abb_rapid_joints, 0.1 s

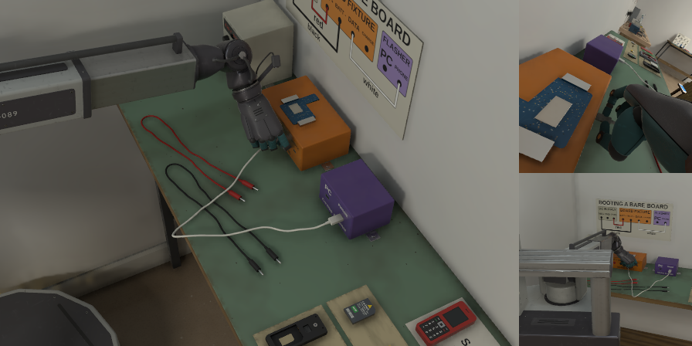R joints 13 79 202 -36 -75 110, 724 -266 879, 23 -2 -97, -34 -94 -6, 0, tips 17 37 104, 24 58 103, 7 33 70, -8 29 64, -18 31 56. Torso joints 702. Camera -9 -1044 1994, 44 50 -75, 74 -67 -1
MoveAbsJ [13.2,79.4,201.7,-36.3,-75.0,109.5], vmax, fine, tool0;
g_MoveTo 0.0;
Set_thumb [17.0,37.0,104.1];
Set_index [23.6,57.7,103.3];
Set_middle [7.2,32.5,69.6];
Set_ring [-7.9,29.2,63.6];
Set_little [-17.5,30.8,56.4];
Set_torso [702.1];

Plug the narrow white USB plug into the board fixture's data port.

MoveAbsJ [13.1,79.5,205.2,-36.3,-75.2,109.7], vmax, fine, tool0;
Set_thumb [21.0,51.5,94.6];
Set_index [22.7,42.7,93.3];
Set_middle [7.1,32.6,69.2];
Set_ring [-8.6,29.4,62.7];
Set_little [-16.9,31.0,57.1];
